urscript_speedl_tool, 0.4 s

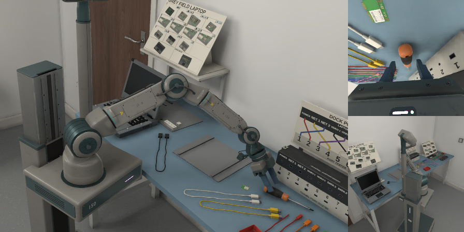R 472 966 1244, 52 79 -33, 55 -1 83, 52. Base. Camera 1013, 4 48 87, 100 -8 0

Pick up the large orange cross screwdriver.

speedl(in_tool([0.019, 0.003, 0.036, -0.01, 0.00, -0.02]), a=5)
rq_move(149)
set_base([0.000, 0.000, 0.000])
